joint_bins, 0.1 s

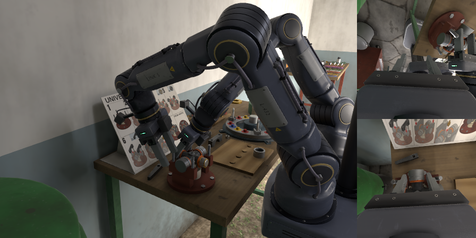R joints -51 52 -3 95 -60 41 94, 463 130 953, 53 0 -85, 0 -100 0, 52. L joints 35 24 29 92 -18 85 15, 392 296 1025, -31 -25 -92, 26 -95 17, 54. Torso joints 532. Base. Camera -25 840 1375, 54 -77 -34, -82 -58 1

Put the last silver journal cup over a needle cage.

130 122 134 124 137 142 110 121 128 128 128 128 128 128 128 126 128 128 128 128
